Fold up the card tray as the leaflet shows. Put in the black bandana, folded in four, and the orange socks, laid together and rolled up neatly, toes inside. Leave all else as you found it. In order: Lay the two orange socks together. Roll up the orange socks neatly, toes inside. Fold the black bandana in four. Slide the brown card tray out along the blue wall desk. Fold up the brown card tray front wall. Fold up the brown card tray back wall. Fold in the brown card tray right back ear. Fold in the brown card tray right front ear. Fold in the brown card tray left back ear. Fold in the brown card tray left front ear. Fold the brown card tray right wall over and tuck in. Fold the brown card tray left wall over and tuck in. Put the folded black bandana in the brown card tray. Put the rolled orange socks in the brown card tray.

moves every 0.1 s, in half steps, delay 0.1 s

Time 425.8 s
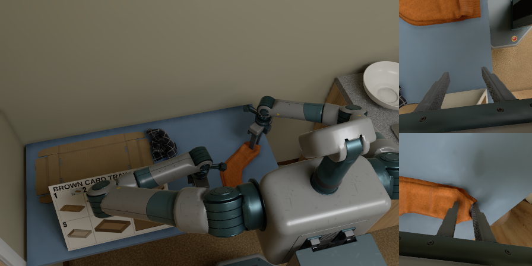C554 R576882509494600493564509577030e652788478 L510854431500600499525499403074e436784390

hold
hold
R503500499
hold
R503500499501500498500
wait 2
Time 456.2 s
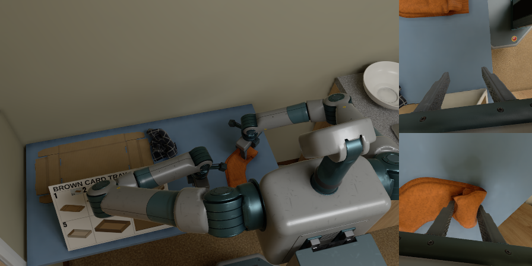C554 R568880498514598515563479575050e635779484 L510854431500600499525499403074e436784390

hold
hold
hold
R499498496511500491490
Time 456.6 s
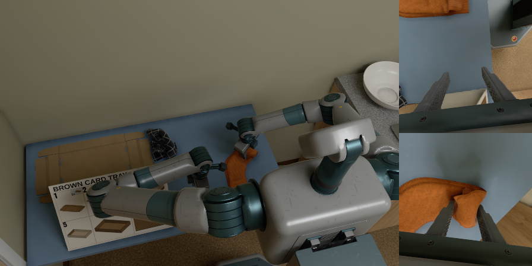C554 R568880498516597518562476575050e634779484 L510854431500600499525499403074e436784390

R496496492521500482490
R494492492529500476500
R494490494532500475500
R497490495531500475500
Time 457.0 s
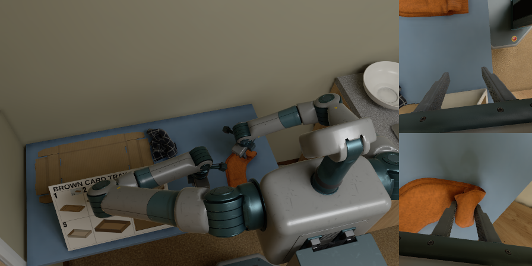C554 R567879497525592529559461571040e625780482 L510854431500600499525499403074e436784390

R499492496530500474500
R501494496521500482503
R501496498512500489503
R503500499505500497497
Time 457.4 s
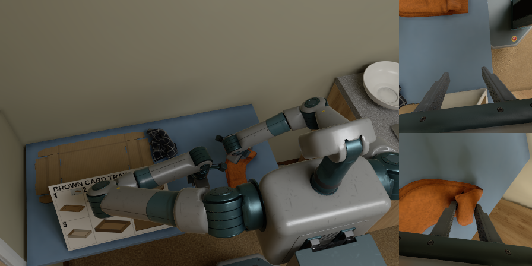C554 R566878497536583542553444564043e616781480 L510854431500600499525499403074e436784390

hold
hold
R503500499500500500503
hold
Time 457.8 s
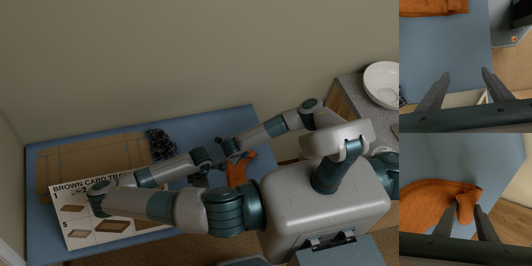C554 R566878497537582544552443563040e615782479 L510854431500600499525499403074e436784390

hold
hold
hold
R501500496503500497490
R498500493509500492500
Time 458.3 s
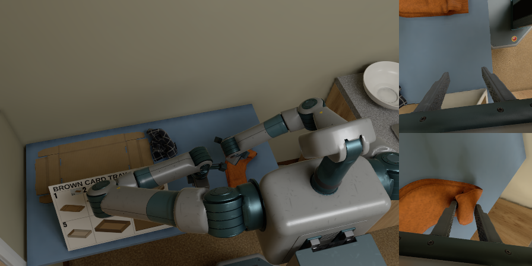C554 R566878497537581544552442563037e615782479 L510854431500600499525499403074e436784390

R496500492518500485500
R495496490526500479500
R494494487529500476500
R494492487529500476500
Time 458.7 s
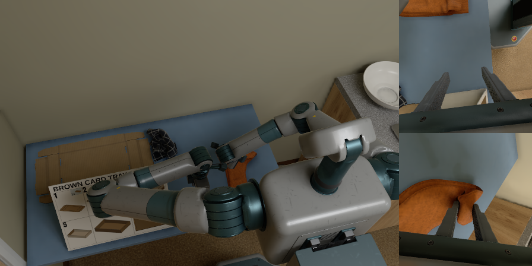C554 R565877496546571554545429554031e605785474 L510854431500600499525499403074e436784390

R494494492526500479500
R497494495520500483500
R499496496
hold
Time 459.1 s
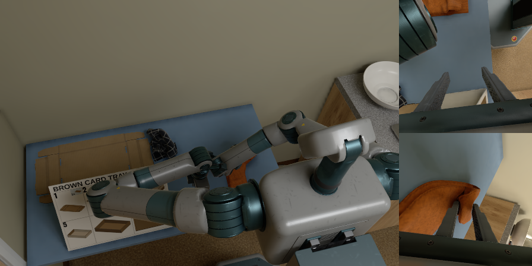C554 R564877495552558562537419545032e598788469 L510854431500600499525499403074e436784390

hold
hold
hold
R499498496497500503506
R495498490491500508500
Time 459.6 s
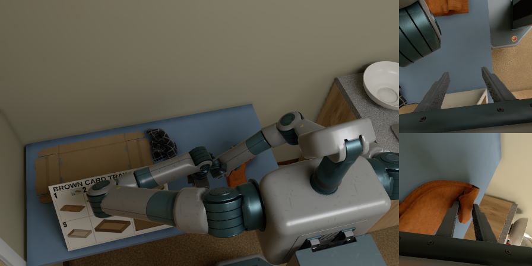C554 R564877494553557563537418544032e597789467 L510854431500600499525499403074e436784390

R490500484482500515500
R489504482476500522500
R487506481471500524500
R489506484471500524500
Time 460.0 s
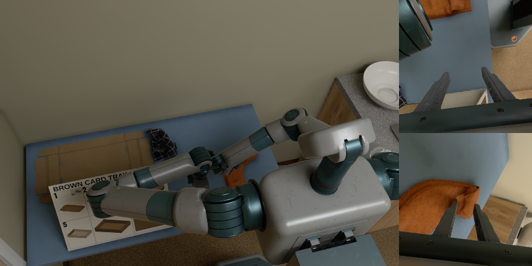C554 R562877492547568556543426552037e600787471 L510854431500600499525499403074e436784390

R490506486476500522500
R495504490482500517500
hold
R499500496494500504500
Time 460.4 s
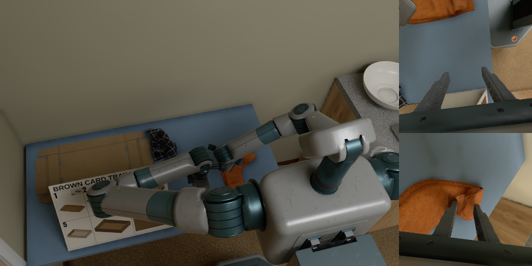C554 R561878490539580547551439561037e608785475 L510854431500600499525499403074e436784390

hold
hold
hold
R508496502491502508523
R513494506482502515500
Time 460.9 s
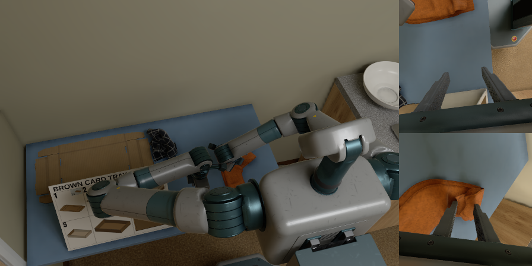C554 R560878490538581545551441562037e609784476 L510854431500600499525499403074e436784390

R516492509476504522500
R515498507474502523500
R511494506482502517500
hold
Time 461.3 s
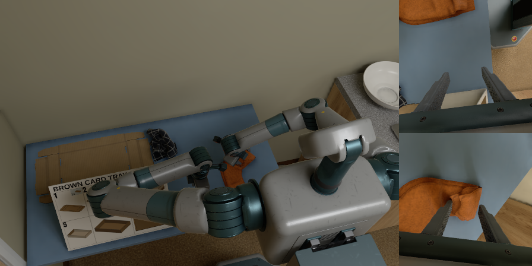C554 R562877491530589535558454568060e619782480 L510854431500600499525499403074e436784390

hold
hold
hold
R505500504495500503524
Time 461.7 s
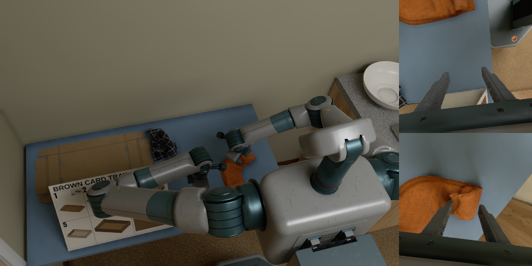C554 R563876491527591531560459569060e622781481 L510854431500600499525499403074e436784390

R506500506491502508500
R511502510482502515500
R512504508476504522500
R512508508472504527500
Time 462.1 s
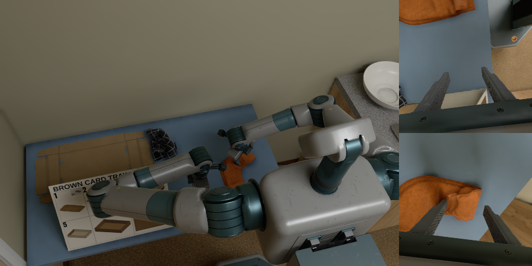C554 R563877492524594526561465571084e626780482 L510854431500600499525499403074e436784390

R508510507472504527500
R507514504472502527500e561502501
R503518503472502527500
R502518501477500524500
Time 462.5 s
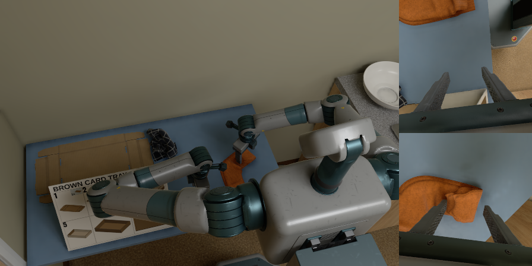C554 R565879494510599509567487573084e637780483 L510854431500600499525499403074e436784390

R503516499484500518500
R503508499490500511500
hold
R503500499
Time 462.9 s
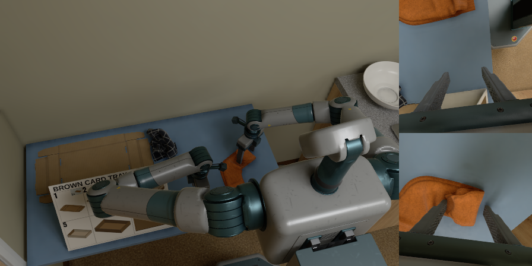C554 R565882494498600497567504574084e644782482 L510854431500600499525499403074e436784390

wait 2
R501500498
hold
R501502498
R503504499
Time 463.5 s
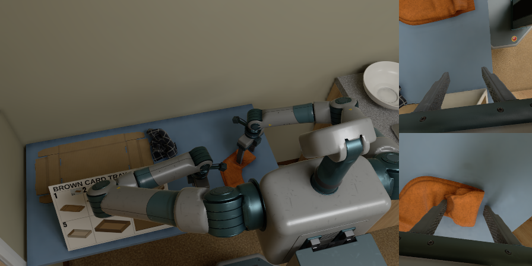C554 R565882494497600497567504574084e644782482 L510854431500600499525499403074e436784390

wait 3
R503502499
hold
hold
R503502499501500498482
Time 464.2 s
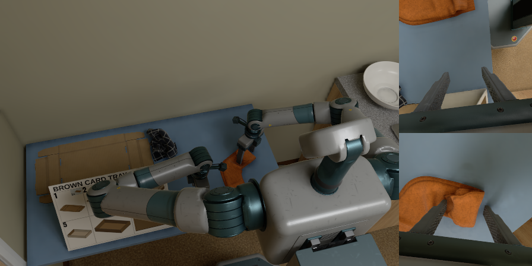C554 R565882494497600497567504574084e644783482 L510854431500600499525499403074e436784390

hold
hold
hold
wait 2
R503502499502500501481
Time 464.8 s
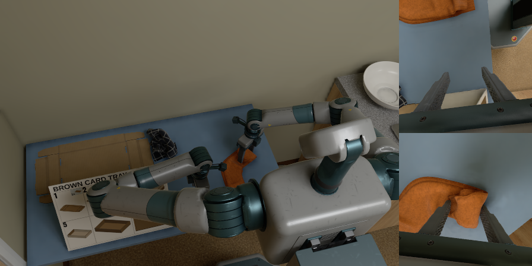C554 R565882494498600496567504574067e644783482 L510854431500600499525499403074e436784390

hold
hold
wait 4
R505502497501500498490
R505502497501500498490
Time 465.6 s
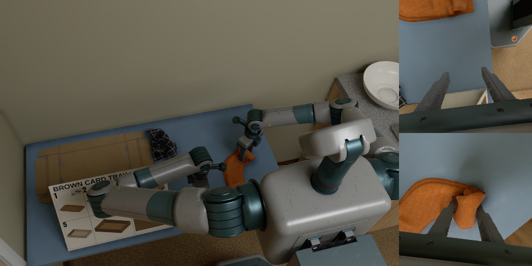C554 R564882494497600497567505574048e644783482 L510854431500600499525499403074e436784390

R504502499501500498490
R504504499501500498492
hold
hold
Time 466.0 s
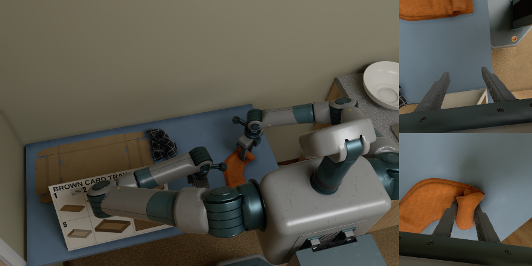C554 R565882494497600497567504574031e644783482 L510854431500600499525499403074e436784390

hold
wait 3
R503504499502500501494
hold
R504504499500500500494
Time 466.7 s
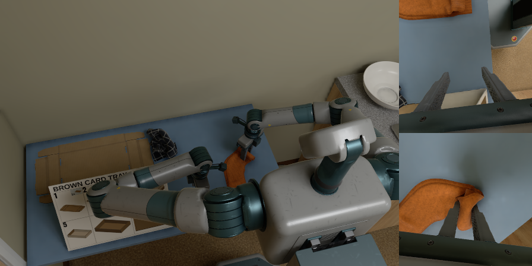C554 R564882494497600497567504574025e644783482 L510854431500600499525499403074e436784390

hold
R504504499501500498494
hold
R505504497501500498494
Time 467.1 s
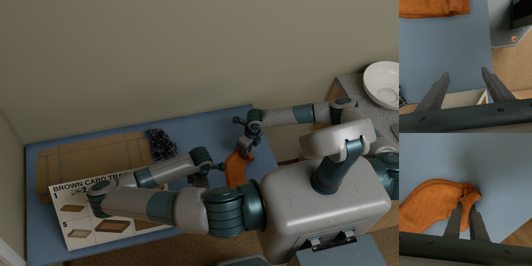C554 R564882494497600497567504574016e644783482 L510854431500600499525499403074e436784390

hold
R504504499500500500496
hold
hold
hold
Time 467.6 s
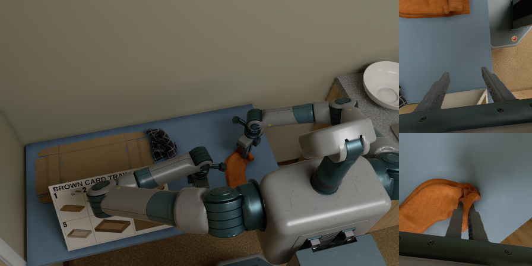C554 R564882494497600497567504574012e644783482 L510854431500600499525499403074e436784390

R503498499506500496497
R504496499511500491504
R503492499518500485500
R503490499521498480500
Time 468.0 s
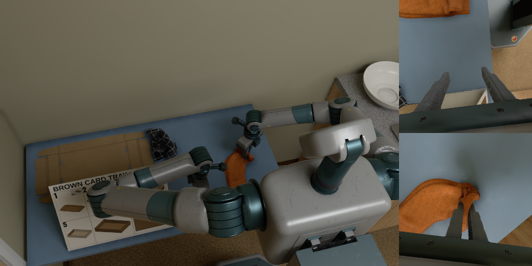C554 R565882494500600500567500574011e643782482 L510854431500600499525499403074e436784390

R501486498525498476500
R501486498527498475500
R501488498530496474500
R501490496530496472504
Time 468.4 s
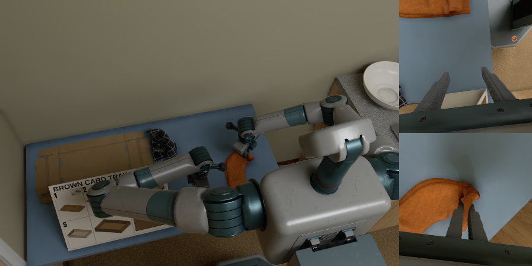C554 R565880494513598515565480573011e636781483 L510854431500600499525499403074e436784390

R501490498532494473500
R499490497531494475500
R499490497531494475500
R499492496531496475500
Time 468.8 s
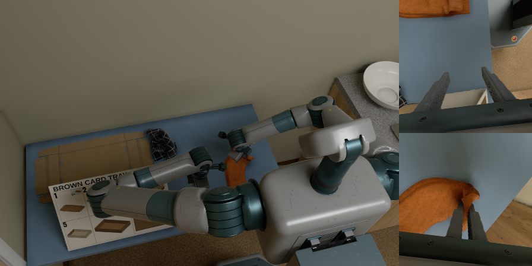C554 R564879494529589535557455569010e621782481 L510854431500600499525499403074e436784390

R497492495531496475500
R497494495531496475500
R496494494531494475500
R494498494531494475500
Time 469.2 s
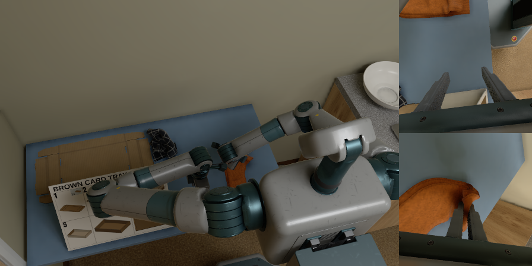C554 R564878493539578550548437561010e612784477 L510854431500600499525499403074e436784390

R494498494531494476500
R494500492528496480500
R496500492522496484500
R498500493517496487504
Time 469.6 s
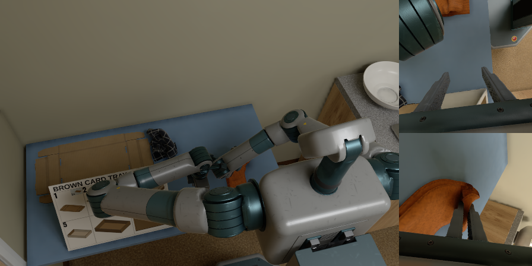C554 R562878492547562563537421550010e600788470 L510854431500600499525499403074e436784390

hold
R501498498
hold
hold
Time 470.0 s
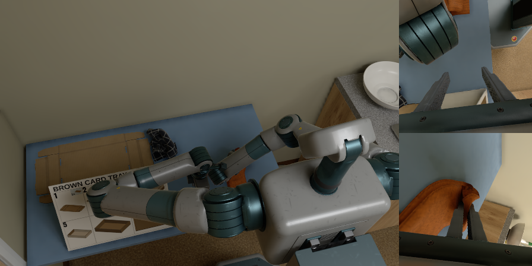C554 R562878492548556567532417546010e595790466 L510854431500600499525499403074e436784390

R503498499502500501500
hold
hold
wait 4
R503496499500500500511
